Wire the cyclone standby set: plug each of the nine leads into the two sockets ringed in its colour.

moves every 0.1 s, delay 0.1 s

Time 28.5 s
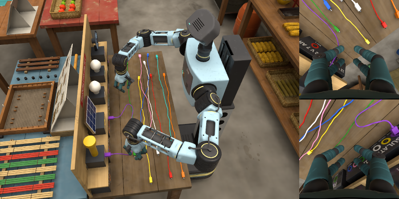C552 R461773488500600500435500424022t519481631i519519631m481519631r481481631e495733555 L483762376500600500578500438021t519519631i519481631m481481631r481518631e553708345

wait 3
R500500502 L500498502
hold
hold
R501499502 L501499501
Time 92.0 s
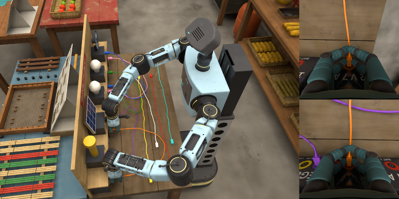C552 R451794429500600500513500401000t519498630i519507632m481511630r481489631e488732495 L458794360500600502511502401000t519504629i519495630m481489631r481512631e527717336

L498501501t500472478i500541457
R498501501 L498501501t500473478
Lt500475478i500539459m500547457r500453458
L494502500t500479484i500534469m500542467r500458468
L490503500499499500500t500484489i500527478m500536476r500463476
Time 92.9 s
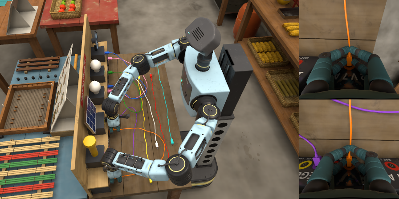C552 R451794429500600500513500401000t519498630i519507632m481511630r481489631e487732495 L457794360500600502512502401000t519506627i519495628m481489631r481513631e526717336

hold
Lt500500499i500501499m500512495r500487495
Lt500484491i500523484m500532481r500467481
Lt500472481i500538466m500546462r500454462
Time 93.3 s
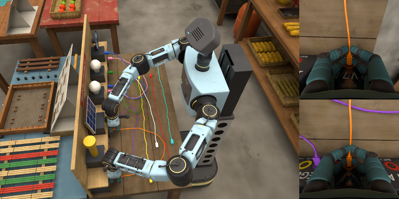C552 R451794429500600500513500401000t519498630i519507632m481511630r481489631e487732495 L456794360497600501512502401000t519509628i519493629m481488632r481513632e527717336

Lt500471479i500539462m500548455r500451455
Lt500472480i500538464
Lt500472481
L496501500t500475484i500536469m500545461r500455461
L498501501t500489495i500520488m500529481r500470481
L499501501t500506503i500496502m500504497r500495497
Lt500513504i500486504m500494500r500505500
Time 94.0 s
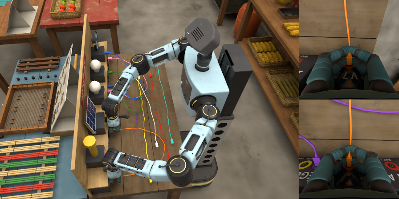C552 R451794429500600500513500401000t519498630i519507632m481511630r481489631e487732495 L456794360496600501512502401000t519505627i519496627m481489631r481512631e527717335

L501501501t500514504m500493500
L505501502t500509503i500490503m500494500r500505500
L507501502t500497501i500503501m500500499r500499500
Li500504501m500501500r500499500
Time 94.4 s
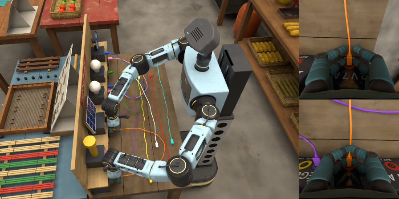C552 R451794429500600500513500401000t519498630i519507632m481511630r481489631e487732495 L457794360497600502512502401018t519518631i519484631m481483631r481517631e527717335

Lt500493499i500505500m500501500r500499500
Lt500493500i500506500
Lt500494500i500506500m500499500
Lt500495500i500506500
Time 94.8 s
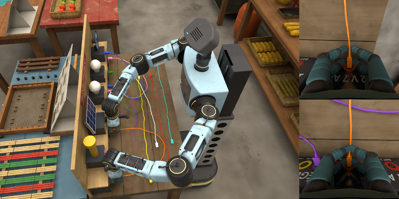C552 R451794429500600500513500401000t519498630i519507632m481511630r481489631e487732495 L458795360500600502512502401006t519511631i519489631m481484631r481516631e527717335

Lt500494500i500506500
Lt500493499i500507499
Lt500492499i500507499
R498501501 Lt500489495i500515493m500512496r500487495
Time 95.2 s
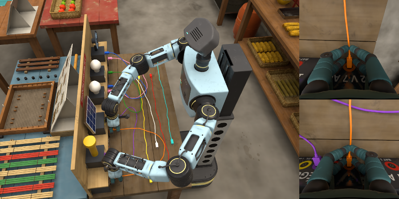C552 R451794429500600500513500401000t519498630i519507632m481511630r481489631e487732495 L458794360500600502512502401000t519507633i519492633m481483631r481516631e527717335

Lt500476485i500535477m500533483r500467482
Lt500465472i500547455m500545465r500454463
Lt500463469i500549449m500545461r500453459
Lt499466472r500454459
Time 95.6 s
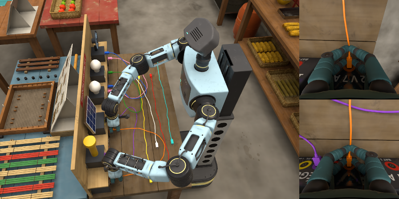C552 R451794429500600500513500401000t519498630i519507632m481511630r481488631e487732495 L458795360500600502512502401000t519504631i519494633m481489630r481512630e527717335

Li500548450
hold
Lt499468474
hold
Lt500468474
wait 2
R496501501 L497500501
R493501500 L494500500
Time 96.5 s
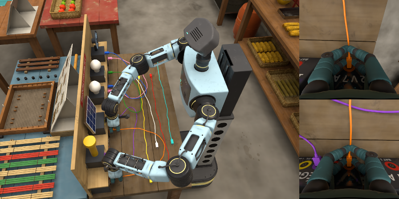C552 R451794429500600500513500401000t519498630i519507632m481511630r481488631e487732495 L458795360500600502512502401000t519502630i519494632m481489630r481512630e527717335

R491501500 L492500500
R490501500 L490500499
R490501500 L489500499
R490502500
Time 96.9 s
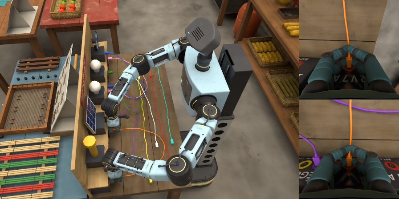C552 R451794428500600500513500401000t519498630i519507632m481511630r481488631e488732494 L458794360501600502512501401000t519502630i519494632m481489630r481512630e526717336

hold
hold
R494502500t499532474i500453452m500455459r500546458 L495501501t499469475i500548451m500543462r500455460
R498502501t500523483i500461468m500463473r500538472 L498501501t499478484i500539467m500535475r500463473
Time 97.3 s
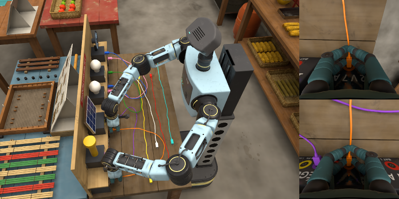C552 R451794428500600500513500401000t519498630i519507632m481511630r481488631e488732493 L458794360501600501512501401000t519502630i519494632m481489630r481511630e526717336

R498502501t500502496i500487490m500486492r500515492 L498501501t499499496i500513489m500514493r500485492
Rt500485500i500509498m500505500r500496499 Lt500515501i500490498m500495501r500505500
Rt499483501i500513500m500508501r500493501 Lt500516502i500487500m500492502r500507501
R499500502t499483502i500515501m500508501r500492501 L498500501t500517503i500487501m500491502r500507501
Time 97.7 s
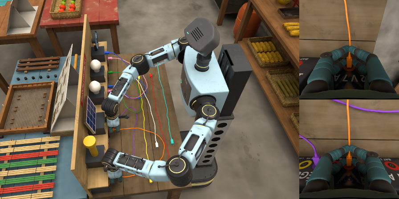C552 R451794428500600500513500401000t519494629i519507630m481512630r481487630e487732495 L458794360500600502512501401000t519506629i519494630m481488630r481513630e527717335

R506490506499504498500t500493501i500512501m500506501r500493501 L504494501500495500500t500508501i500492501
R513478512497509496500t500499500i500504500m500502500r500498500 L508489501500489499500t500502500m500498500r500502500
R518466524495515495500i500499500 L512484502500485499500t500498500
R521460535494518495500i500498500 L514482503500484500500r500499500
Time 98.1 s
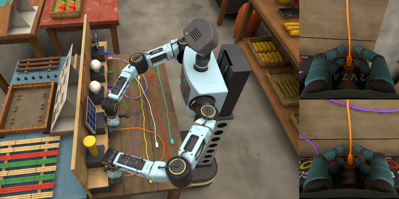C552 R451792430501600499508499400025t519480631i519521631m481520631r481480631e486732498 L458793360500600502517502401023t519521631i519482631m481480631r481520631e528717335

R519458547494521495500r500501500e495492560 L515482502500483500500
R517460554494522494500 L514483502500483500500
R514464559494523494500 L513484501500483499500
R512469562494523493500 L513484502500484499500
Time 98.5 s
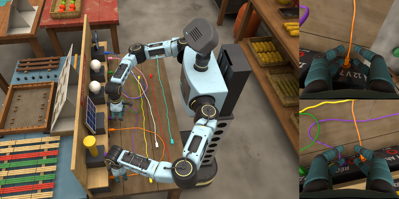C552 R458778443504600491485492401023t518481631i519519631m481519631r481481631e485730519 L463788360499600502536502407022t519519631i519481631m481481631r481519631e533715332

R512472565494523493500 L514484502500484499500
R512475567494523493500 L515485502499484500500
R512478568494523494500 L516486502499484500500e512495496
R511481568494523494500 L517487502500484500500e512494497
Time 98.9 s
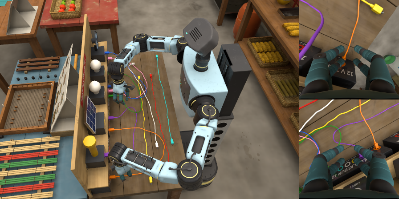C552 R462768464507598481459486410023t518481631i519519631m481519631r481481631e491729542 L467782360500600501553501415021t519519631i519481631m481481631r481519631e537714330

R511484569494523494500 L518489502500483499500e513495496
R511486569494523494500 L518491502500483499500
R511488569494523494500 L519492502500483499500
R511490570494523493500 L519493502500484500500
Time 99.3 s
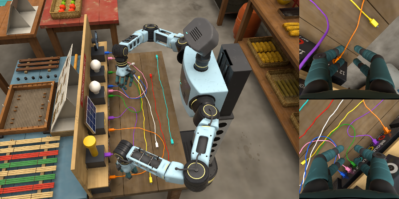C552 R466762486506596472435482426023t518481631i519519631m481519631r481481631e506726563 L473779361500600501569501428021t519519631i519481631m481481631r481519631e542713329

R511492570494523494500 L520495502500484500500
R511494570494523494500 L521497503500484500500
R511496570494523494500 L521499503500484499500
R510498570494523494500 L521500502500484499500
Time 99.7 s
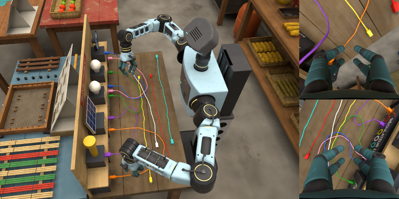C552 R469759510503593463417482448023t518481631i519519631m481519631r481481631e528720576 L480777361499600501582501442021t519519631i519481631m481481631r481519631e548714327

R509501569494523494500 L520502502500483499500
R509504569494522495500e545479505 L520503502500483500500
R508507569494522495500 L520505502500483500500
R508511568494523495500 L520506502500484500500
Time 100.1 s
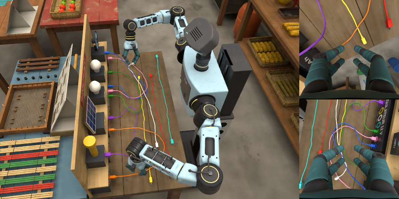C552 R473759533498589455405485474023t518481631i519519631m481519631r481481631e547710581 L486777362500600500591500460021t519519631i519481631m481481631r481519631e554715326

R507517567494523494500 L519507502500484500500
R505523564494523495500 L519509502500484499500
R503531561495523495500 L517511501500484499500
R501537555495522495500 L516513501500484499500
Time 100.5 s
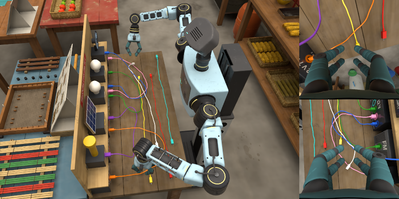C552 R475764556491585449401490502023t518481631i519519631m481519631r481481631e556707580 L493780363499600500598501478021t519519631i519481631m481481631r481519631e560716326

R499543545495521495500 L514514501500484500500
R497544534496519495500 L513515501500483500500
R496540518497516496500 L510516500500484500500
R496533506498512497500 L507516500500486500500
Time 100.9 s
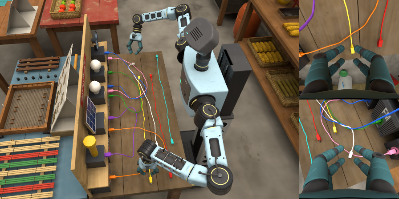C552 R475778573482583446404497527022t518481631i519519631m481519631r481481631e554708580 L498784363500600500600500498021t519519631i519481631m481481631r481519631e563717326

R497521499499507499500 L504511499500491500500
hold
R500502499500501500500
L501500500
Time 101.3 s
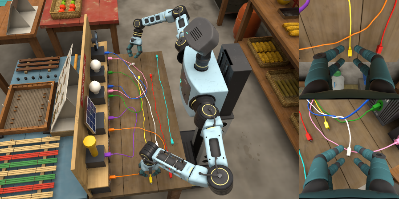C552 R473787575479582447407500537022t518481631i519519631m481519631r481481631e551710581 L499789363500600500599500510021t519519631i519481631m481481631r481519631e564717326

hold
R501500498500501500500
R500503494502504499500
R499508489504507499500
R497512486505510498500
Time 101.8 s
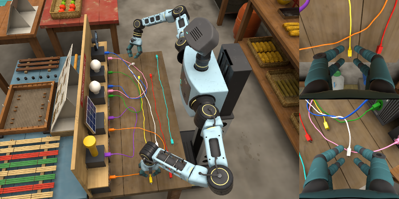C552 R473787575478582447408500539022t518481631i519519631m481519631r481481631e551710581 L499789363500600500599500510021t519519631i519481631m481481631r481519631e564717326

R497515486505510498500
R495518487504508499500
R495520487502504499500t500504500i500495500m500495500r500505500
R496518489
